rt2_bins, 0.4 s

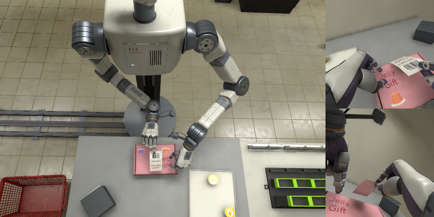R 432 21 959, 87 -1 -49, 48 -13 87, 0, tips 15 42 124, 17 52 125, 6 45 63, -10 43 56, -22 42 51. L 476 107 905, -4 -47 -88, -100 4 3, 12, tips 15 -27 124, 15 -66 125, 6 -43 74, -10 -40 66, -21 -39 59. Base. Camera 635 17 1987, -38 5 -92, 4 100 4

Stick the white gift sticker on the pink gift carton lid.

0 127 128 111 135 130 121 255 128 128 128 128 128 128 128 128 128 128 128 128 128 128 128 128 128 128 128 128 128 223 128 128 128 128 128 128 128 128 128 128 128 128 128 128 128 128 128 128
